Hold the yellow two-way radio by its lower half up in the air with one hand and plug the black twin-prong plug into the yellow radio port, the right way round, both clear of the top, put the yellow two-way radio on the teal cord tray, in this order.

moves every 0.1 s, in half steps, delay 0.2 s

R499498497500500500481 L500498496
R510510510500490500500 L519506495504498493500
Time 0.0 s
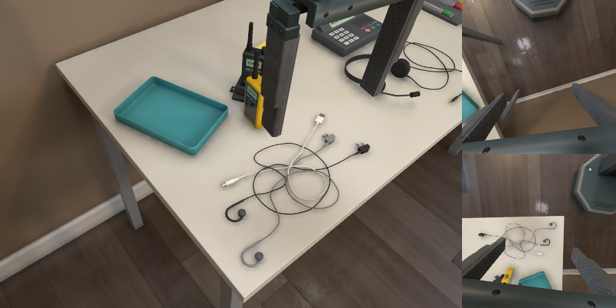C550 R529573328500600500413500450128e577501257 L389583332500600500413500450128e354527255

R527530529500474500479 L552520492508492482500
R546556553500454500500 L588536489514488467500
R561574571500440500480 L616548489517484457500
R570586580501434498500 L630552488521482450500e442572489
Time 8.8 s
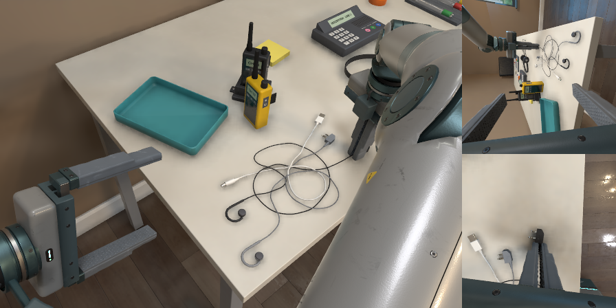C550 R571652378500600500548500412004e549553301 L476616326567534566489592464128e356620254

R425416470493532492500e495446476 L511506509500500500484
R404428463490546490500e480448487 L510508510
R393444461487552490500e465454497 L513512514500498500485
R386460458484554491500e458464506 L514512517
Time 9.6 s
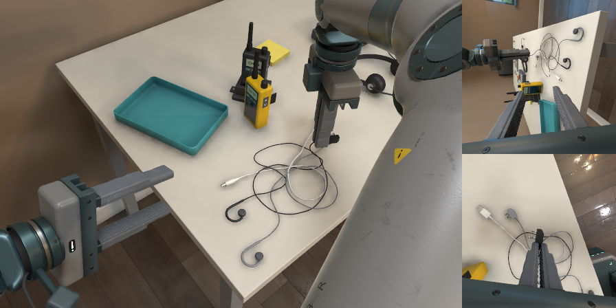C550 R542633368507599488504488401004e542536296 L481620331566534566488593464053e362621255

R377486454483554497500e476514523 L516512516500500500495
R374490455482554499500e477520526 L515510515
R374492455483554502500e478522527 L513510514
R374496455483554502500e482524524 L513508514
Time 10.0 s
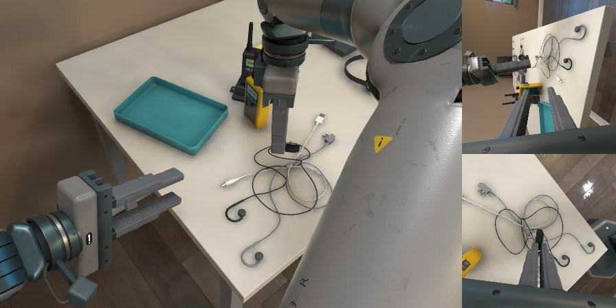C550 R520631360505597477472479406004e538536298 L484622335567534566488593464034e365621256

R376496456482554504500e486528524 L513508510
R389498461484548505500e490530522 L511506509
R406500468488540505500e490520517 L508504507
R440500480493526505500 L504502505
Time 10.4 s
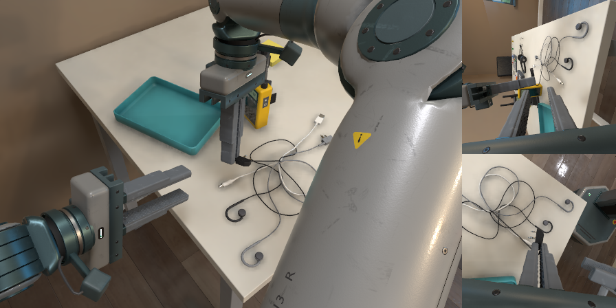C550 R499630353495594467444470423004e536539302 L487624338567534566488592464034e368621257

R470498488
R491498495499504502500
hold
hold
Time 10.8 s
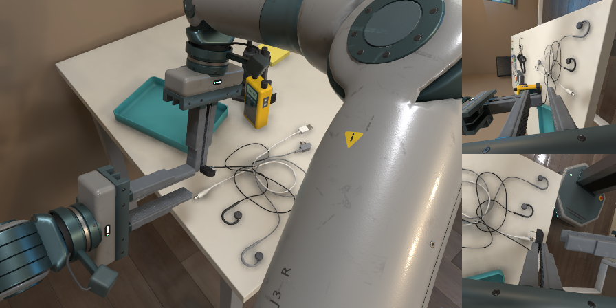C550 R489630350488593464434466433004e535540302 L487625339566534566488592464034e369621257

hold
hold
L497496496
hold
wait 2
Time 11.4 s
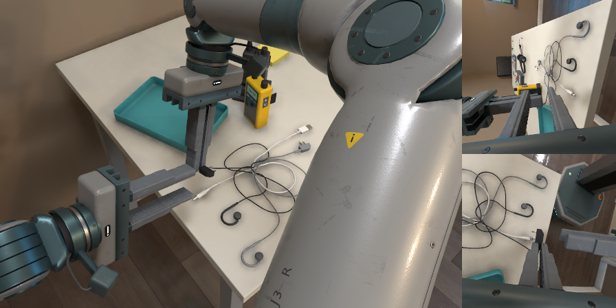C550 R489630350488593464434466433004e535540303 L487625339566534566488593464034e369621257

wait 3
L513504510501498498493
L525510521503498499486
L535514528
L534514530503500499500
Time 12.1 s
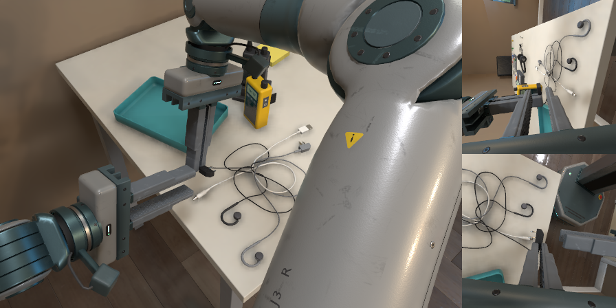C550 R489630350488593464434466433004e535540302 L490626341566534567489593465020e371622257

L528510524e536496506
L520508518e528494507
L511502509e519496503
L505500503e511498501
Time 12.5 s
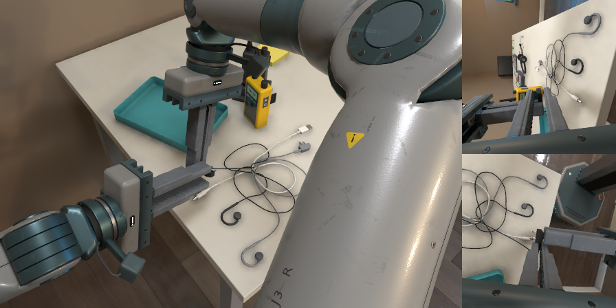C550 R489630350488593464434466433004e535540302 L495628346566533567489593465020e378622258

Le504500500
hold
L499498497500500500480
hold
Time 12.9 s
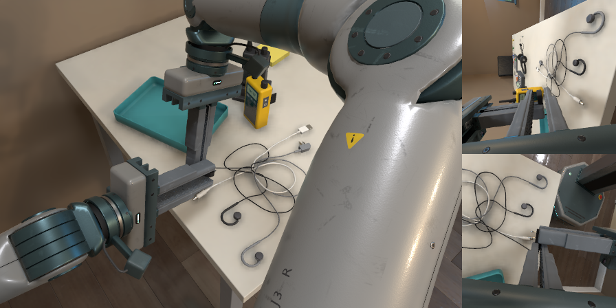C550 R489630350488593464434466433004e535541302 L495628346566533567489593465020e379622258

hold
hold
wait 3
R499498497500500500511
hold
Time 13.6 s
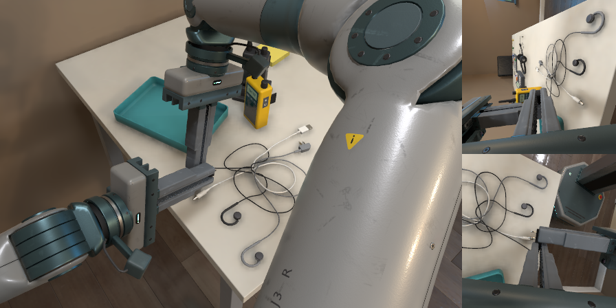C550 R489630350488593464434466433004e535541302 L495628346566533567489593465008e379622258

hold
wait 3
R501490498
R502470508e502510505
R505452519502504501500e504510505
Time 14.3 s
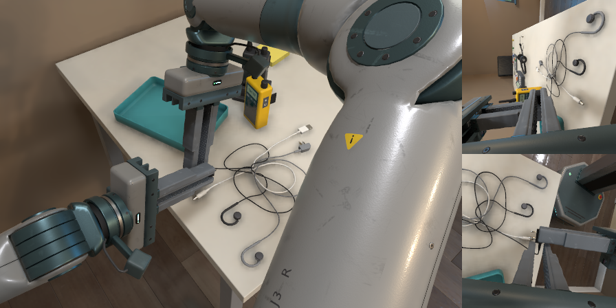C550 R489630350488593464434466433015e535541302 L495628346566533567489593465008e379622258

R506454538509518505500
R509468551517536507509
R507486557525552509500
R506496556529562509510
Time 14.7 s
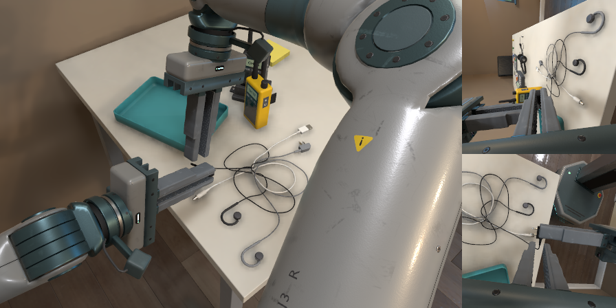C550 R490624355485593467430467437015e538541301 L495628346566533567489593465008e379622258

R505502553533566507500
R507504554534566505509
R508506552536566502500
R510508551535566499509e508460465
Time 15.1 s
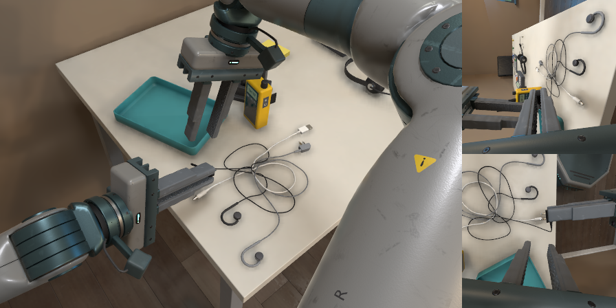C550 R491624365473596492412472461042e548540295 L495628346566533567489593465008e379622258

R513508551535566494500e478440474
R516506550533566491509
R519506547533568486500e415420496
R523508545530566483509e379420508
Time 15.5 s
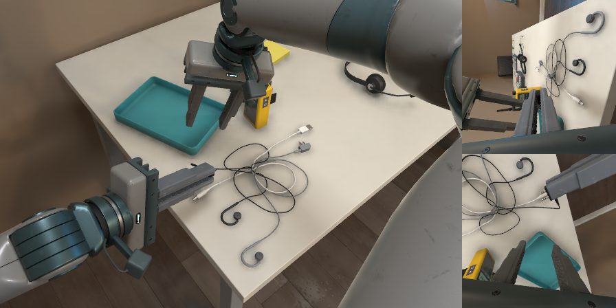C550 R493626376479594526402479498060e546530289 L495628346566533567489593465008e379622258

R522510542529564482500e352430519
R523510538525562480503e353454530
R524512536522562478500e385492542
R527512533521564475500e423526553
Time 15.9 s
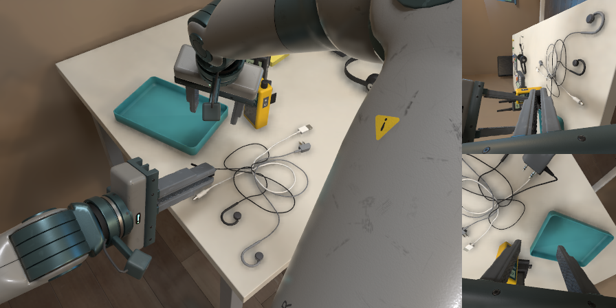C550 R497628383500590544405486529072e524517290 L495628346566533567489593465008e379622258

R530512533520566472500e442554564
R531510531518566471500e447572571
R530514528516562470500e446584573
R530518524511556472500e450590570
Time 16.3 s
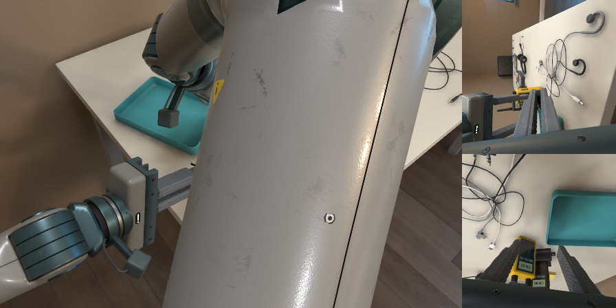C550 R502631389532582548422494562072e512524300 L495628346566533567489593465008e379622258

R523514513506540481500e462572552
Re480542528
R504498497502506497500
hold
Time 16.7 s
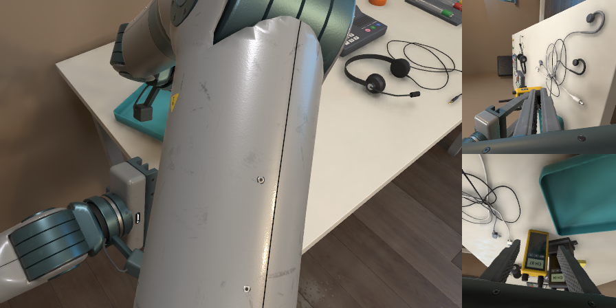C550 R506634394557573538444500583072e506535309 L495629347566533567489593465008e379622258

R499496497
hold
hold
hold
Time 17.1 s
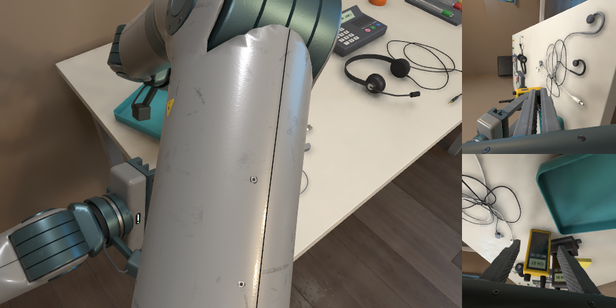C550 R507634394558572538445500584072e505536309 L495628346566533567489593465008e379622258

R501498498
hold
hold
hold
R509510505e513526514
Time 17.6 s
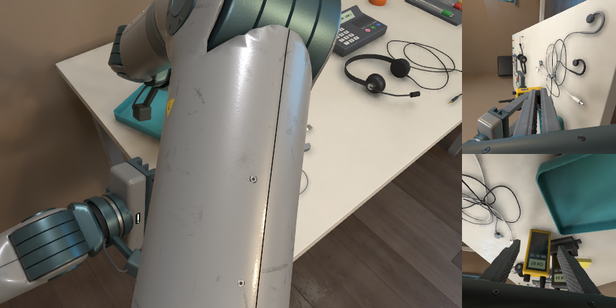C550 R507634394558572538445500584072e505536309 L495628346566533567489593465008e379622258

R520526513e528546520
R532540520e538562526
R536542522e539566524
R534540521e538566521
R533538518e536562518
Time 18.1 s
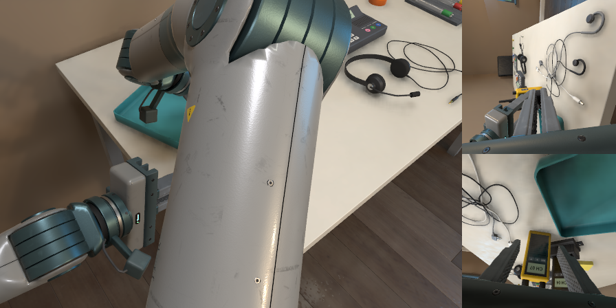C550 R510639397558572538445500584072e511544312 L495628346566533567489593465008e379622258

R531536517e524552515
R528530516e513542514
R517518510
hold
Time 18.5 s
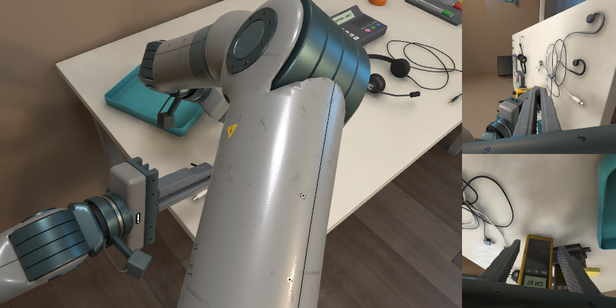C550 R516646401558572538445500584072e517552315 L495628346566533567489593465008e379622258

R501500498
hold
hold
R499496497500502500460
